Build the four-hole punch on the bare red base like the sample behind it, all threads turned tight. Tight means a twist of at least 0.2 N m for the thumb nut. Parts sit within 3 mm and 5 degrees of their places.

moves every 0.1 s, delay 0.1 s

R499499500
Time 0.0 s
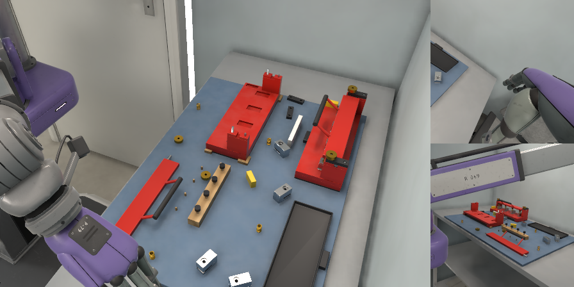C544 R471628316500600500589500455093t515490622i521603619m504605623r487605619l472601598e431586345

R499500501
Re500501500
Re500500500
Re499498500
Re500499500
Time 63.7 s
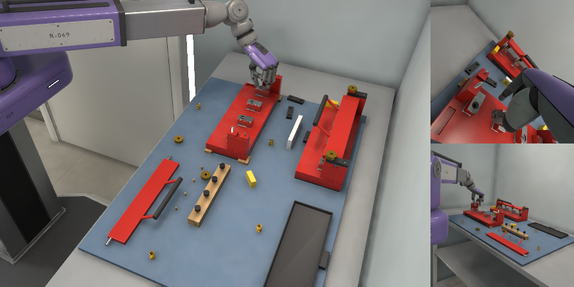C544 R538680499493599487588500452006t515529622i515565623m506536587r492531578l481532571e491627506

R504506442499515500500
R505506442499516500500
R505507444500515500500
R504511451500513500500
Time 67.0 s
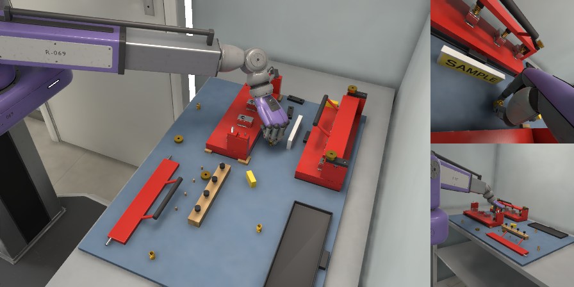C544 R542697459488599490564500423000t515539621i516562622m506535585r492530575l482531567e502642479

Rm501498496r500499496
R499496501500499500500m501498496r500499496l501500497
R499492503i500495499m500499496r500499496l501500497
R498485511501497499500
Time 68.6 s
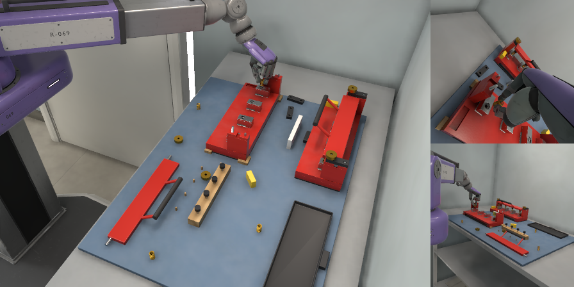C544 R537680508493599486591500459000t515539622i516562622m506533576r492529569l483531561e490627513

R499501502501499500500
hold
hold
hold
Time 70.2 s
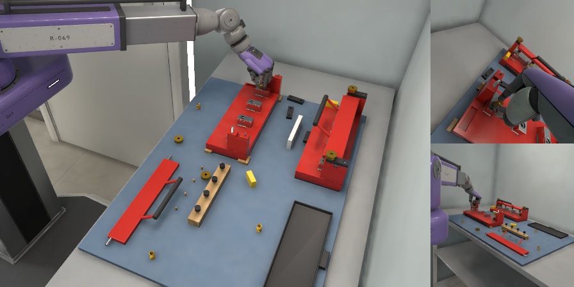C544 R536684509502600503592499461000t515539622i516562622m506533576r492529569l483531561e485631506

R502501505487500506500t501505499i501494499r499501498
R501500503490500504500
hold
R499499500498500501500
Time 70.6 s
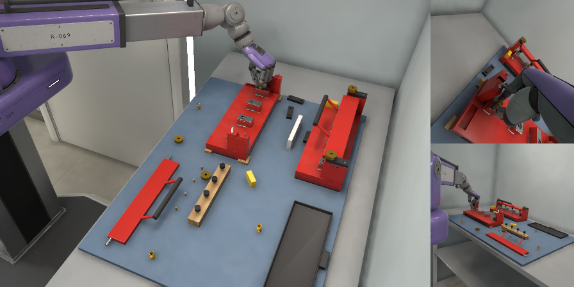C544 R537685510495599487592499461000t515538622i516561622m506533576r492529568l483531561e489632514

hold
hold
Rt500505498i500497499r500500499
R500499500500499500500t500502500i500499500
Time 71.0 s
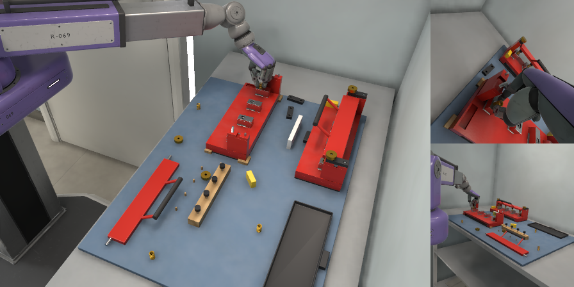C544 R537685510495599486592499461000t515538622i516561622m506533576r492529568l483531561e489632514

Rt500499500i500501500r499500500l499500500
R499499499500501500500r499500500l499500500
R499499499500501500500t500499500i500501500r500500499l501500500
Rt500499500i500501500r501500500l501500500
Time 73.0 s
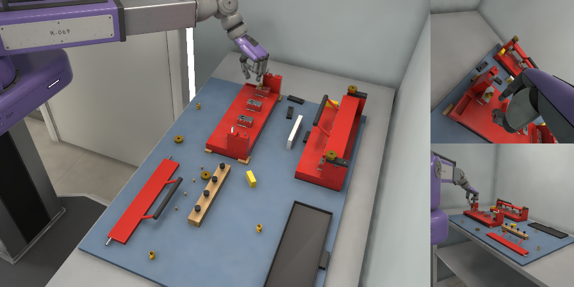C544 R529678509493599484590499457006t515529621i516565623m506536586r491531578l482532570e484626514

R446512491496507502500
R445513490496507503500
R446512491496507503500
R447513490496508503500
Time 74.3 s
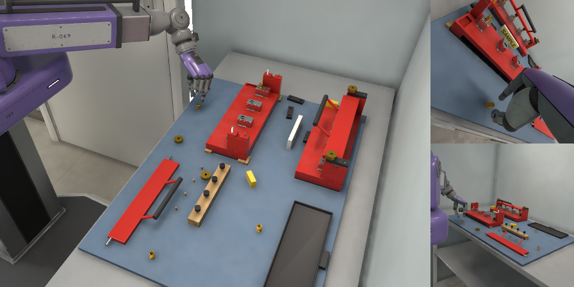C544 R487690501483596477580500440006t515529622i515566623m506536587r491532578l481532570e451636514

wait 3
R500503498
R500507497
R500513497
R500516497
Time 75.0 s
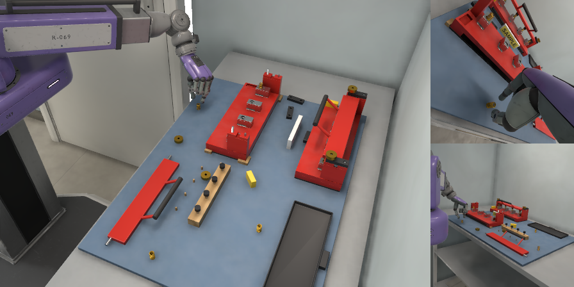C544 R488692501483596477580500440006t515529622i515566623m506536587r491532578l481532570e451637513

R500514498
R500509499
R499504499
hold
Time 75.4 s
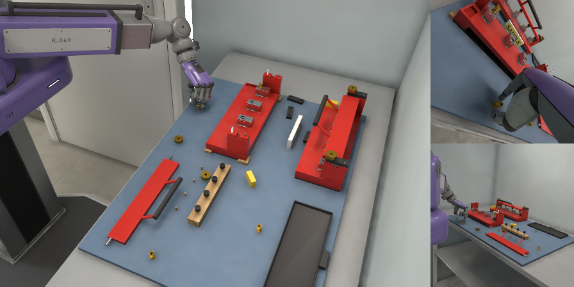C544 R488697500483596477580500440006t515529622i515566623m506536587r491532578l481532570e451642513

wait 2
R500499500500499500500t500505500
Rt500506500i500499500
Rt500506500
Rt499505500i500498500
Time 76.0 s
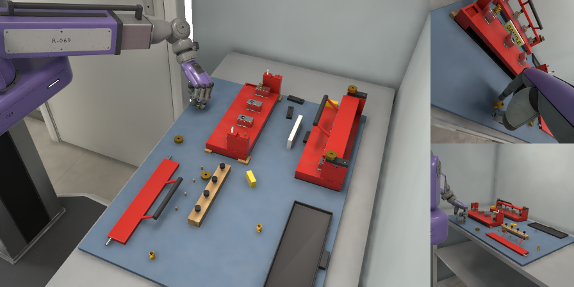C544 R488697500483596476581500441003t515533622i515566623m506536587r491532578l481532570e451642513

Rt499505500i500498500
Rt500505500i501497500
Rt500505499i500496499
Rt500506499i500495499
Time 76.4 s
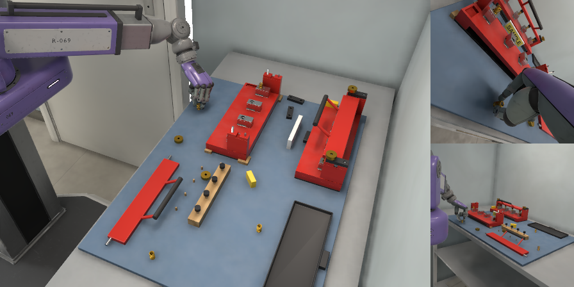C544 R488697500483596476581500441000t515538623i516563622m506536587r491532578l481532570e451642513

Rt500505498i500497500m500500499
Rt501507497i501495499m500498496r500499496l501500497
Rl502499496
Ri501494499m500498496r500499496
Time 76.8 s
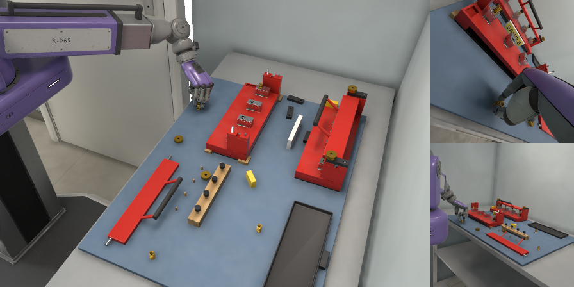C544 R488697500483596476581500441000t515539622i516562622m506537586r491532577l482532569e451642513

Rm500498496r500499496l501499496
Rm500498496r500499496l501500497
Rm500498496r500499496l501500497
R500498498m500498496r500499496l501500498
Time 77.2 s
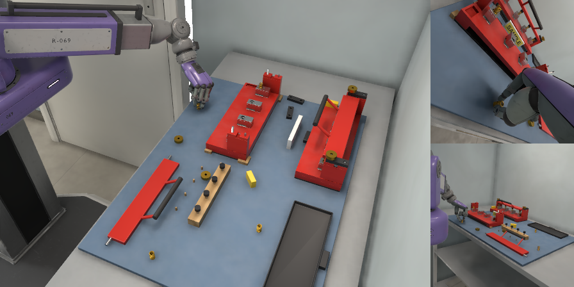C544 R488697500483596476581500441000t515539622i516561622m506535583r491530573l483531564e451642513

R501494497
R506488491500499500500m501499496r500500496
R513482482500497500500
R521478473500496500500
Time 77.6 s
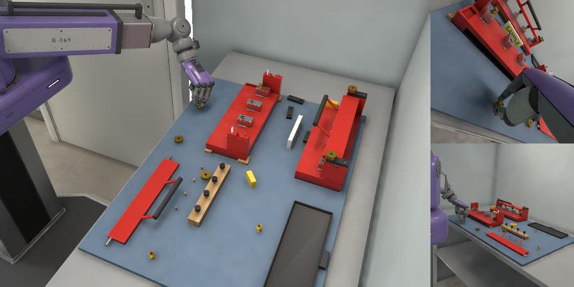C544 R489695499483596476581500441000t515539622i516561622m506534580r491529570l483531561e452640512

R525478468500496500500i500496499m500499497
R523481470500497499500
R517487478500498499500
R509492487
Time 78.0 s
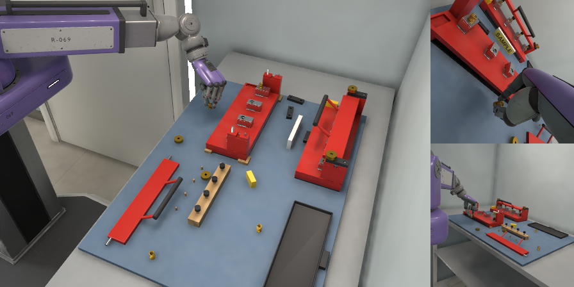C544 R498687488484596476584501446000t515539622i516561622m507533577r492529569l483531561e458633502

hold
hold
hold
R500499499500499500500
hold
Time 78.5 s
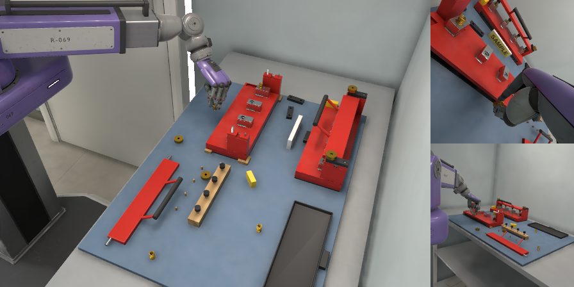C544 R501685485484596476584500446000t515539622i516561622m507533577r492529569l483531561e460632499

B497505500
B491515500
B485526500
B480534500
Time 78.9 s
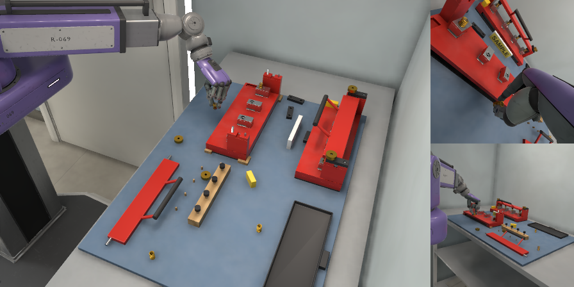C544 R501685487484596476585500447000t515539622i516561622m507533577r492529569l483531561e460632502

B477540501
B474544501
B474545500
B475543500
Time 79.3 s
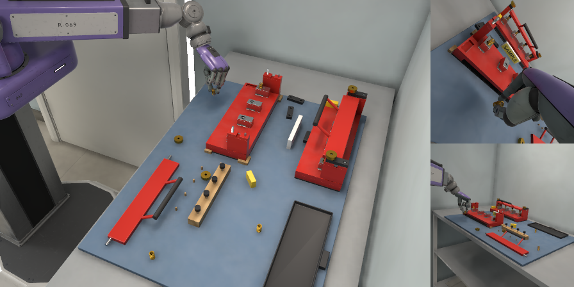C544 R500685507484596475585500447000t515539622i516561622m507533577r492529569l483531561e459632521

B478539500
R499499499 B482531501
B487522500
B493511500
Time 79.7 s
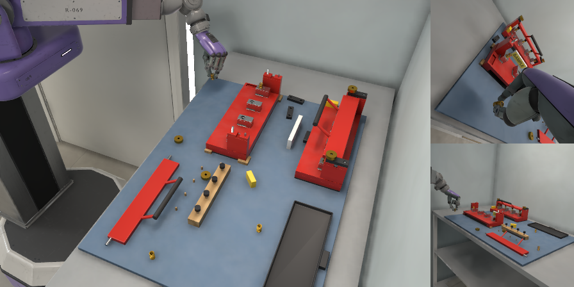C544 R499685526485596475585500447000t515539622i516561622m507533577r492529569l483531561e458632540

hold
hold
R500500499
hold
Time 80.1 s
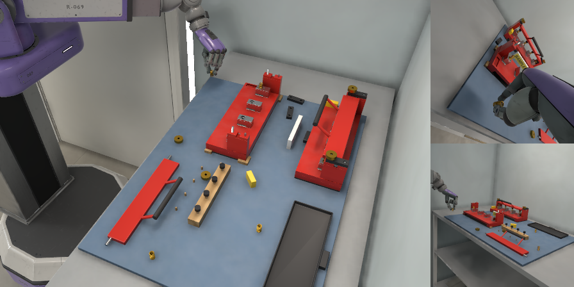C544 R498685529485596475585500447000t515539622i516561622m507533577r492529569l483531561e457632543

hold
hold
R500498498
R504495494500499500500
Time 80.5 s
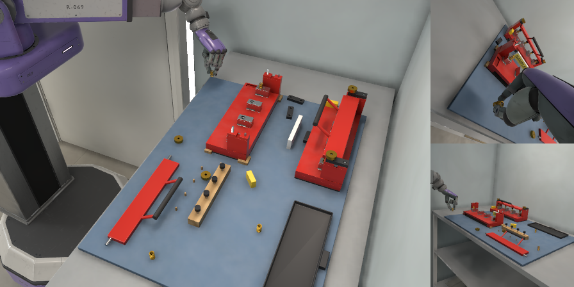C544 R498685529484596475585500447000t515539622i516561622m507533577r492529569l483531561e458632543

R510491487
R518485476500498500500
R526482467500496500500
R532485460500495499500
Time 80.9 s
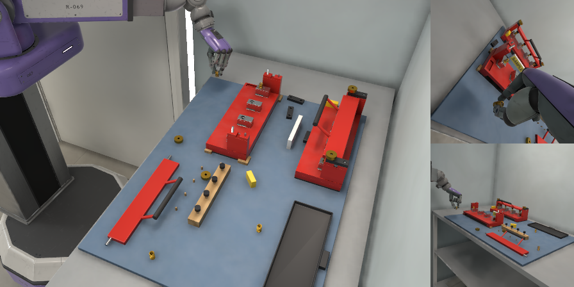C544 R504681522485596475586500449000t515539622i516561622m507533577r492529569l483531561e461629539

R535491456500495499500
R537495454500495499500
R536499454500495499500
R532504459500495499500
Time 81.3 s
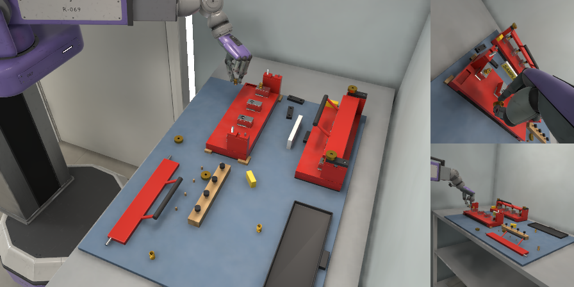C544 R519678505487596475589501455000t515539622i516561622m507533577r492529569l483531561e473626524

R527508466500496499500
R517508479
R508507489499499499500
R501504496
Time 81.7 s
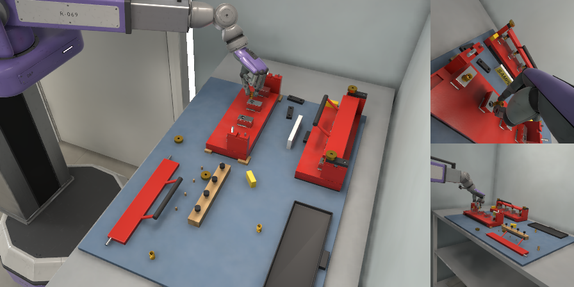C544 R529681493488596474591500459000t515539622i516561622m507533577r492529569l483531561e482628512

hold
hold
R499499500
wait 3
R499499500
hold
hold
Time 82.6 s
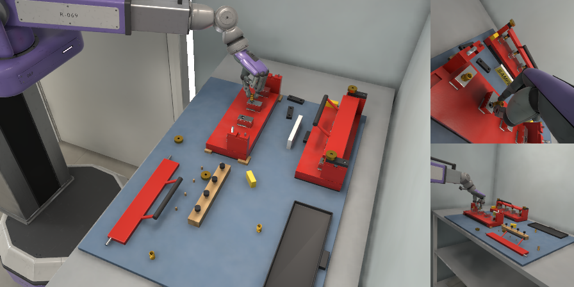C544 R529682492489596473591500460000t515539622i516561622m507533577r492529569l483531561e483630511

hold
R498500499506500497500
R498501498511500495500
R497501496513500494500
R498501497512500494500
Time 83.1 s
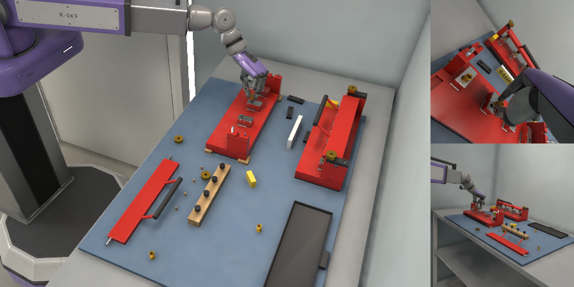C544 R529682493491597478591499460000t515539622i516561622m507533577r492529569l483531561e481629508

R498501498508500496500
R499501499
R499501499
R499501499
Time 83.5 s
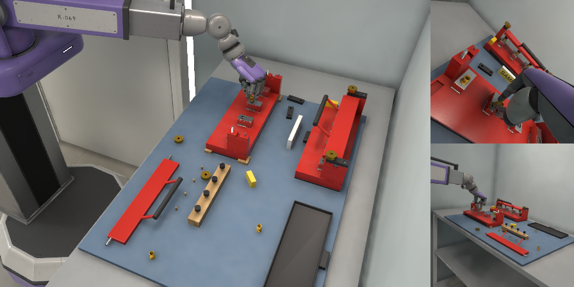C544 R529683492497600492591499460000t515539622i516561622m507533577r492529569l483531561e478630503

R498501498
R498501498499500500500
R499501500493500503500
R501501504487500506500
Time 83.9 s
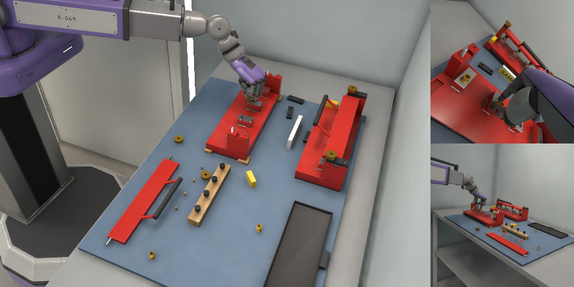C544 R528684492497600491591499460000t515539622i516561622m507533577r492529569l483531561e478631503

R502501505487500506500
R501501503490500504500
R500500502
R499499500498500501500
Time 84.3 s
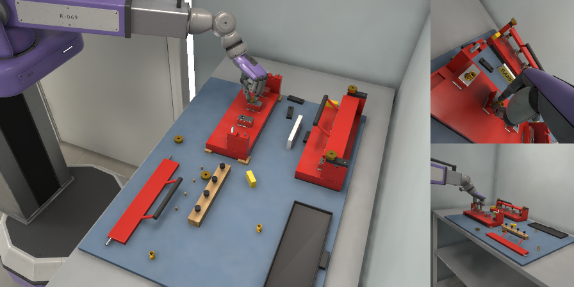C544 R529685493490596475592499460000t515539622i516561622m507533577r492529569l483531561e482632511

hold
hold
R500499500
hold
hold
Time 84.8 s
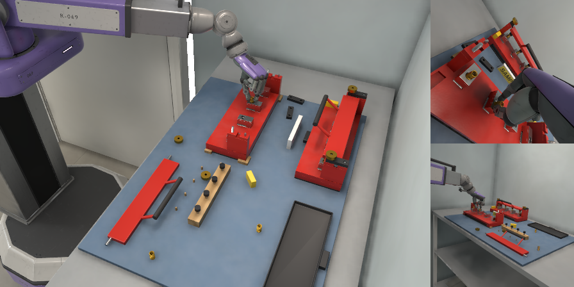C544 R529685493489596474592499460000t515539622i516561622m507533577r492529569l483531561e483632511

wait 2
Rt500503499i501498500r500500499
R499499500500499500500t500499500i500499500r500499500l501500500
Ri500501500r499500500l499500500
Rr500500499l499500500
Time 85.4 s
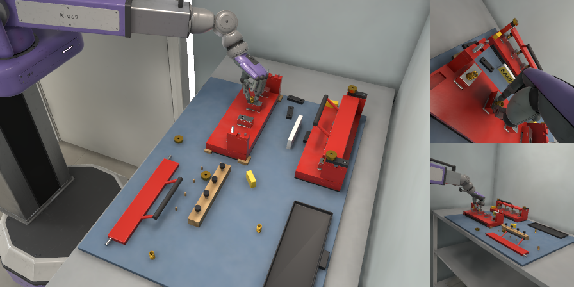C544 R529685493489596473592499460000t515537622i516561622m507533576r492529569l483531561e483632512

Rt500499500i499501500l500500501
R500498499i499501500l501500500
R500493499t500495500i499505501m500500501r500500501l501500501
R499488499500501500500t500490500i499508501m500501503r500501503l500501502
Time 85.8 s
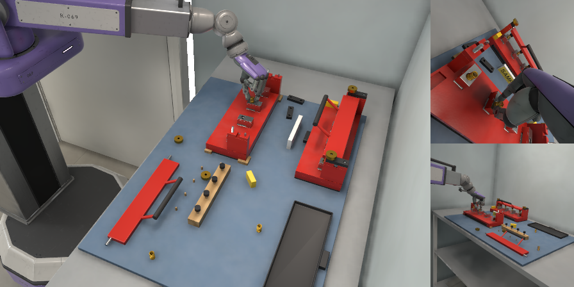C544 R529685493489596473592499461000t515536622i516563622m507533576r492529569l482531561e483632511

R498485500t500490500i499508501m500502505r500501506l500502505
R499485500i500504500m500502505r500501506l500501505
R499490500i500501500m500502505r500501505l500501506
Rl500500505
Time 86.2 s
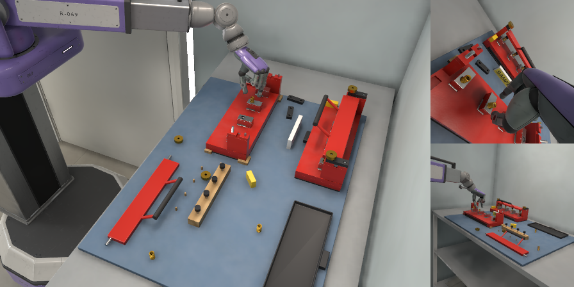C544 R529679493489596474592499460011t515526622i515571623m507535582r492530575l482532566e483628512

Rm499501503r499501502
R499499499m499501503
hold
Rl500501501
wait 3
R498495497t500503500i500496500
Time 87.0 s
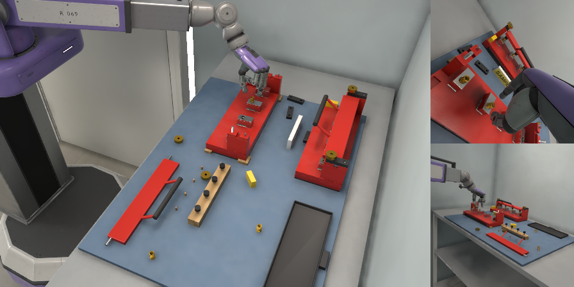C544 R529679493489596474592499460013t515526622i515571623m506536586r491532578l482532570e483627512

R498490494t501510497i501490498m500500499r500499498l501500500
R498483484t500502500i500498500m500500501r500500499l501500501
R498479472t500504499i500497500m500500501
R498480459500501500500t501513495i502487497m500499497r501499497l501499498
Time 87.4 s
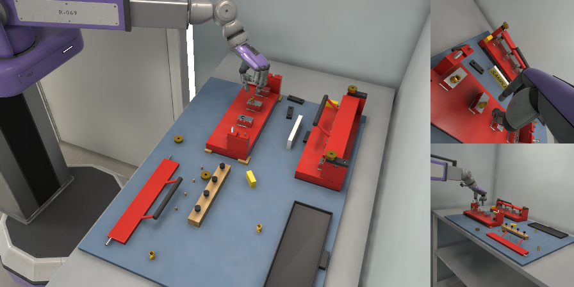C544 R529674489489596474592499460005t515531621i515565623m506536586r491532578l482532570e482624509

R498485451t500498500i500501500m501500500r500500499l500500501
R497491445500501500500m500500501
R497495443r500500501l500501502
R497498442500502500500
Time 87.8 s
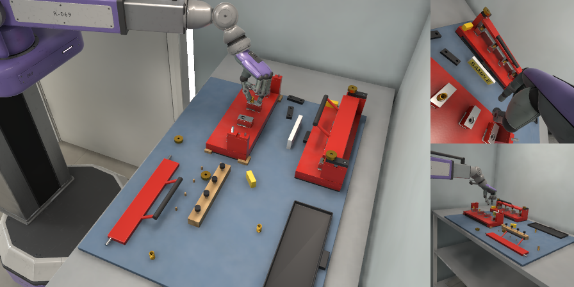C544 R528669469488596474591500459004t515531621i515565622m506536587r491532578l482532570e482619494

R497499442
R497499441
R497499443499501499500
R497499442
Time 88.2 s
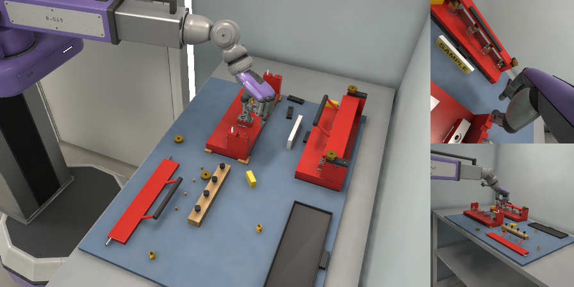C544 R528669445488596475590500457007t515529622i515566623m506536587r491531579l482532571e483619474

R496500442499501500500
R497504443499502500500
R497509443
R497516445
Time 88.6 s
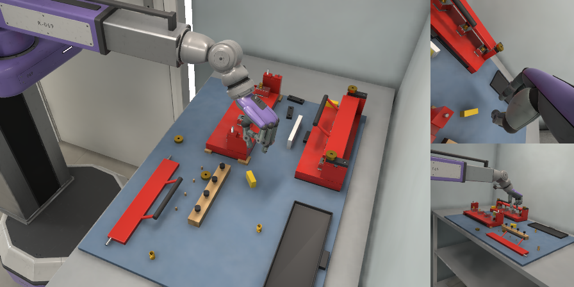C544 R527671421487596474589500455007t515529622i515566623m506536587r491531579l482532571e483620455

R497522447500501500500
R497527449
R497527450499501500500
R497526455499501500500
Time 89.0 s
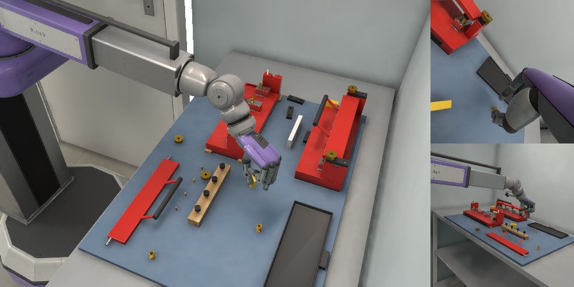C544 R527680400487596475589500454007t515529622i515566623m506536587r491531579l482532571e485627435

R498523461
R498518475
R498511487
R499504496
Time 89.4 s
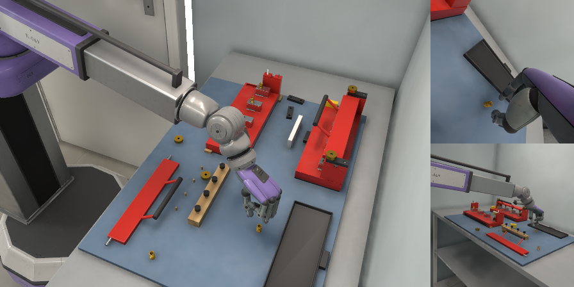C544 R527689386486596474589500454007t515529622i515566623m506536587r491531579l482532571e486636422

hold
R499499500
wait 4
R499499501
hold
hold
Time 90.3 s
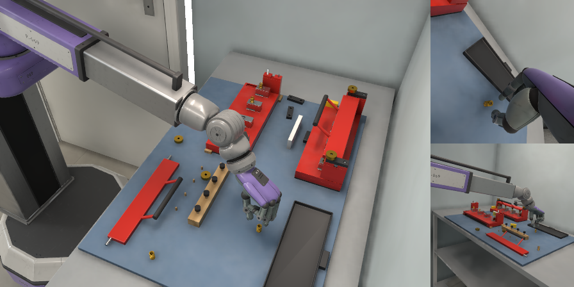C544 R527690386486596474589500454007t515529622i515566623m506536587r491531579l482532571e486637421

hold
R499502500
R500506500
R501511500
R501514501
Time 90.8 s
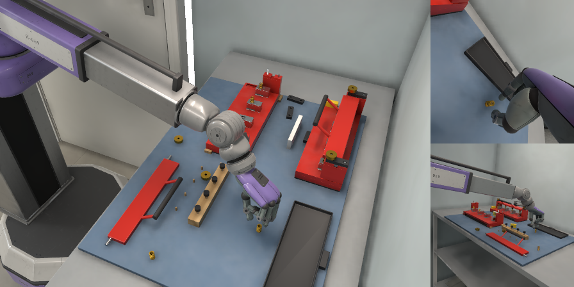C544 R527691386486596474589500454007t515529622i515566623m506536587r491531579l482532571e486639421

R500513501
R499509500
hold
hold
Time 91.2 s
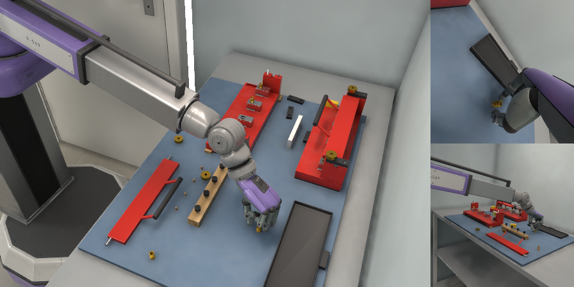C544 R527697386486596474589500454007t515529622i515566623m506536587r491531579l482532571e486643421

R499499500
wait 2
Rt500503500
Rt500504500i500498500
Rt500504500
Rt500504501
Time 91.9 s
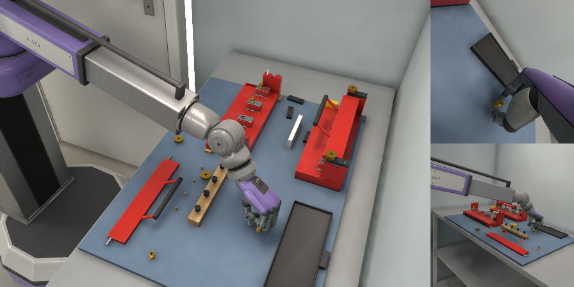C544 R527697386486596474589500454005t515531622i515566623m506536587r491531579l482532571e486644421

Rt500503500i501497499
Rt500504500i501495499
Rt500504500i500499500
Rt500504500i499503501
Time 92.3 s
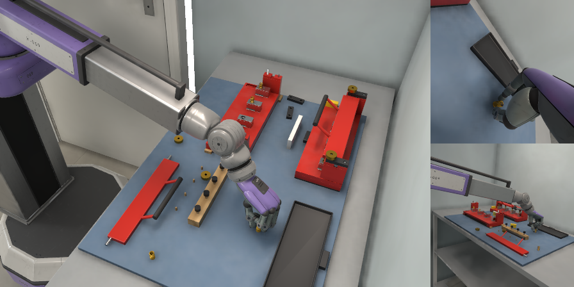C544 R527697386486596474589500454000t515535622i516562622m506536587r491531579l482532571e486644421

Rt500504500i500502501
Rt500504500i500498500
Rt500504500i501496499
Rt500503500i500499500
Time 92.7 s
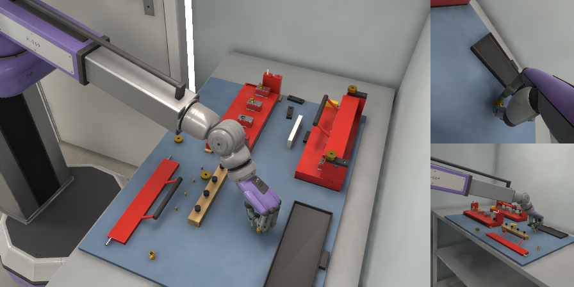C544 R527697386486596474589500454000t515538622i516564622m506536587r491531579l482532571e486644421

Rt500505497i500496499m500499498r500500498l501500499
Rt500507497i500494499m501498496r500499496l501499496
Ri501494499
R499496501m500498496r500499496l501499496
